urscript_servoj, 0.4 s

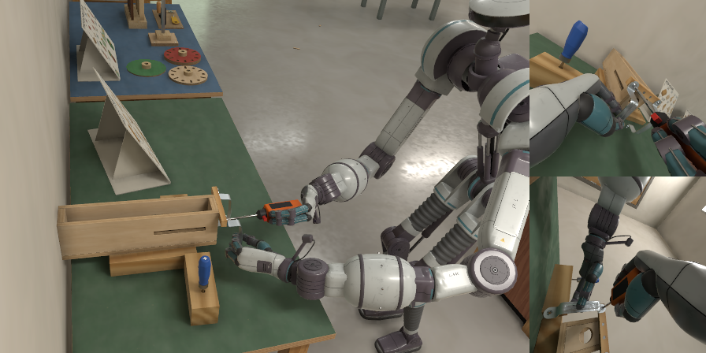R joints 39 2 -39 95 -25 -4 -26, 768 206 967, 99 10 -7, -5 87 49, 35, tips 9 32 151, 31 83 154, 8 92 154. L joints 58 44 -45 74 133 -27 -3, 855 223 897, 13 -95 -29, -99 -13 -2, 1, tips 21 -46 153, 29 -69 155, 5 -68 154. Torso joints 488. Base. Camera 1146 1197 1888, -26 -76 -60, -97 23 13
servoj([0.6876, 0.0298, -0.6750, 1.6551, -0.4428, -0.0714, -0.4584]) # right
rq_move(180) # right
set_thumb([0.009, 0.032, 0.151]) # right
set_index([0.031, 0.083, 0.154]) # right
set_middle([0.008, 0.092, 0.154]) # right
servoj([1.0183, 0.7733, -0.7890, 1.2978, 2.3151, -0.4648, -0.0509]) # left
rq_move(252) # left
set_thumb([0.021, -0.046, 0.153]) # left
set_index([0.029, -0.069, 0.155]) # left
set_middle([0.005, -0.068, 0.154]) # left
set_torso([0.488])
set_base([0.000, 0.000, 0.0000])

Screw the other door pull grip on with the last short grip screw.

servoj([0.6613, 0.0177, -0.6570, 1.6733, -0.4492, -0.0674, -0.4617]) # right
rq_move(212) # right
set_thumb([0.025, 0.069, 0.139]) # right
set_index([0.030, 0.061, 0.147]) # right
set_middle([0.006, 0.075, 0.150]) # right
servoj([1.0168, 0.7716, -0.7871, 1.2965, 2.3153, -0.4654, -0.0548]) # left
rq_move(255) # left
set_thumb([0.024, -0.069, 0.145]) # left
set_index([0.029, -0.051, 0.147]) # left
set_middle([0.006, -0.061, 0.151]) # left
